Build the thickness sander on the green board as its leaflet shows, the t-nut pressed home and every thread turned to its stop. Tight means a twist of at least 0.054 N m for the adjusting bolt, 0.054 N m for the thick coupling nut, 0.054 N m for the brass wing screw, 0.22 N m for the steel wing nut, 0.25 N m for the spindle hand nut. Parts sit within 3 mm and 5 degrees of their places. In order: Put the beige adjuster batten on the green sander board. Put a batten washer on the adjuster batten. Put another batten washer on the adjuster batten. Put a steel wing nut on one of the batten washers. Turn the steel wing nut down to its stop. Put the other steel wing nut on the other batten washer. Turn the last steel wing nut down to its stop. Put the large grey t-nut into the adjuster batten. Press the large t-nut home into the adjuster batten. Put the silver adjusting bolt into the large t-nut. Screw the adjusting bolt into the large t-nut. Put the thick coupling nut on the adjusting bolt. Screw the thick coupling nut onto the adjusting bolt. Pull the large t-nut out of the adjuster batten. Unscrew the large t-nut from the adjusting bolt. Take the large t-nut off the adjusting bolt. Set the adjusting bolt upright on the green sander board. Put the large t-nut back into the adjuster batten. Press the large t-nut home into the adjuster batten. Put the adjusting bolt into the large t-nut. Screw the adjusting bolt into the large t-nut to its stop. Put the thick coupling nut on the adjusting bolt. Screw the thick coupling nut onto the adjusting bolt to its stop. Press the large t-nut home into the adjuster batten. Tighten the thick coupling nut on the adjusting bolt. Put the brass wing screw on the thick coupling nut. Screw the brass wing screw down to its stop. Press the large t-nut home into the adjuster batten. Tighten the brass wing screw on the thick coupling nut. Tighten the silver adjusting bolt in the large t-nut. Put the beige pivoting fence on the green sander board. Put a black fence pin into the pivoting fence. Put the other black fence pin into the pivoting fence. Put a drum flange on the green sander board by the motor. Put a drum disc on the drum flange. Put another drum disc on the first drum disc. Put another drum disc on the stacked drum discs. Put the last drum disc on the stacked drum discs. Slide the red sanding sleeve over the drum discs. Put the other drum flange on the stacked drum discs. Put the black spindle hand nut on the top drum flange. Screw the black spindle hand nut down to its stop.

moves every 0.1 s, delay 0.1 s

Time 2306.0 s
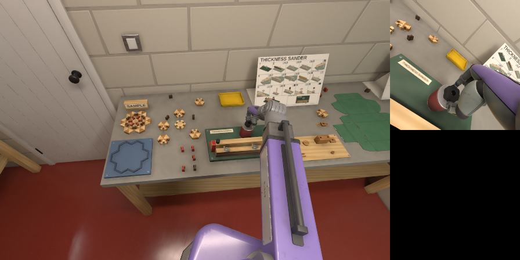C552 R563674395500600499500501600013t512522622i516568623m507532572r492529566l484531557e562622343

R499499501501557499500
R499499501501557499500
R499498501501558499500
R499499501500557499500
R499499502500557499500t510528490l500500501
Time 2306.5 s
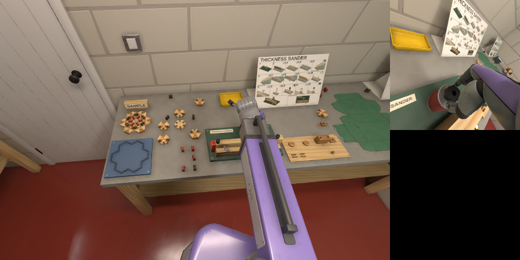C552 R563674395499600500583501556013t513523622i516569623m507533570r492528564l483531556e542622351

R499499502500557499500
R499499502500556499500
R499498502499550500500
R500498502499542500500t508525490
R500498502499525500500
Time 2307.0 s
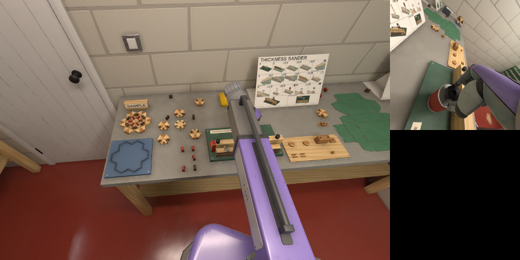C552 R563674395500600501594500466011t515525622i515571623m507533570r492528564l483531556e536623375

hold
R501498501500502500500t507523491
hold
hold
R501498502t502512497i501485498
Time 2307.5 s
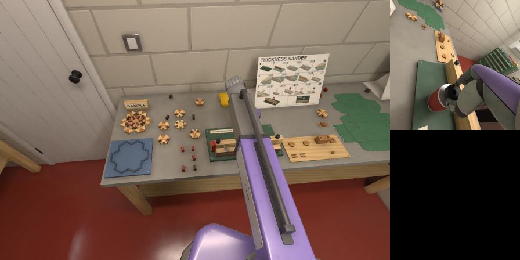C552 R563674394501600500584499446011t516526621i515572623m507533570r492529564l483531556e538623381

Rt499500500i500501500r500500501
Rt500499500r500499500
R501499501500497500500i501500500r500500499
R501499500500479501500t501499500i501499500r500500499
R501499499500458501500t501498500i501499500
